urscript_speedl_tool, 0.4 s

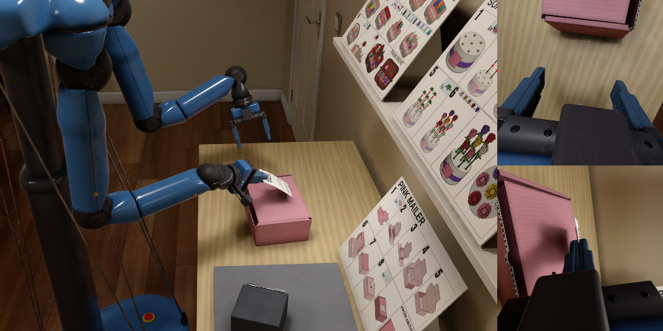R 51 877 1310, 67 41 62, 46 -88 8, 0. L 29 878 1541, 28 91 -30, -96 24 -16, 94. Base. Camera 1049, 1 54 84, 100 -1 0

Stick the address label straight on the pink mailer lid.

speedl(in_tool([-0.029, -0.112, 0.053, 0.00, 0.00, 0.00]), a=5) # right
rq_move(255) # right
speedl(in_tool([0.000, 0.000, 0.000, 0.00, 0.00, 0.00]), a=5) # left
rq_move(0) # left
set_base([0.000, 0.000, 0.000])
